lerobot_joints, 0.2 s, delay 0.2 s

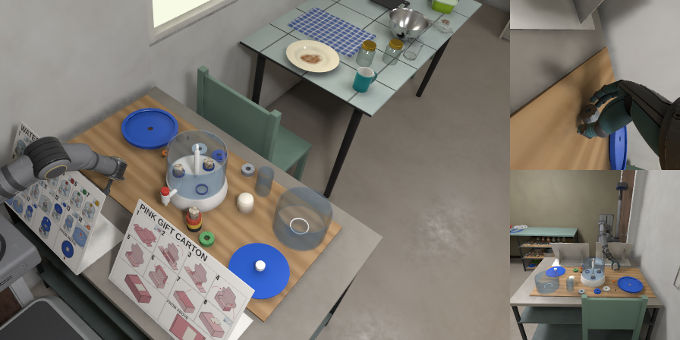R joints 22 61 21 89 56 30 -162, 564 60 30, 44 0 -90, 0 100 0, 45, tips 13 10 105, 20 68 105, 5 68 105. Torso joints 580. Base. Camera -43 -874 1317, 57 34 -75, 62 -78 11
{"j1.pos": 22.4, "j2.pos": 61.1, "j3.pos": 20.7, "j4.pos": 89.0, "j5.pos": 55.6, "j6.pos": 29.5, "j7.pos": -161.9, "grip.pos": 55, "thumb_x.pos": 12.8, "thumb_y.pos": 10.4, "thumb_z.pos": 104.7, "index_x.pos": 20.2, "index_y.pos": 67.7, "index_z.pos": 105.2, "middle_x.pos": 4.9, "middle_y.pos": 67.7, "middle_z.pos": 105.1, "t1.pos": 579.7, "forward.pos": 0.0, "left.pos": 0.0, "turn_left.pos": 0.0}

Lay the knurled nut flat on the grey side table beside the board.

{"j1.pos": 22.4, "j2.pos": 61.1, "j3.pos": 20.7, "j4.pos": 89.0, "j5.pos": 55.7, "j6.pos": 29.5, "j7.pos": -161.9, "grip.pos": 36, "thumb_x.pos": 12.9, "thumb_y.pos": 18.9, "thumb_z.pos": 104.7, "index_x.pos": 20.2, "index_y.pos": 59.5, "index_z.pos": 105.2, "middle_x.pos": 5.8, "middle_y.pos": 59.5, "middle_z.pos": 105.0, "t1.pos": 579.7, "forward.pos": 0.0, "left.pos": 0.0, "turn_left.pos": 0.0}
